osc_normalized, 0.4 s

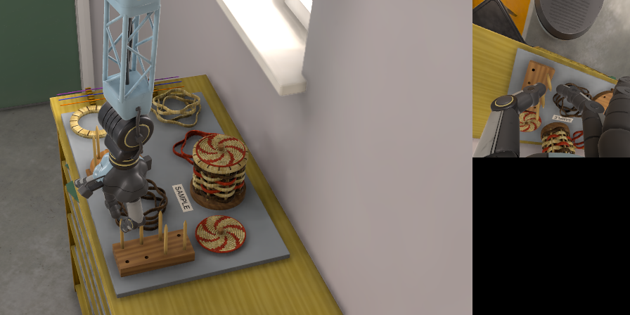R 488 -126 139, -3 10 -99, -20 97 11, 19, tips 0 -22 175, 30 122 159, 0 20 178, -30 122 159. Base. Camera 119 -1235 1315, 38 66 -65, 89 -45 7

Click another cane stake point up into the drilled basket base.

[0.000, 0.000, -0.122, 0.000, 0.000, 0.000, 0.75, 0.000, 0.000, 0.000, 0.000, 0.000, 0.000, 0.000, 0.000, 0.000, 0.000, 0.000, 0.000, 0.000, 0.000, 0.000]
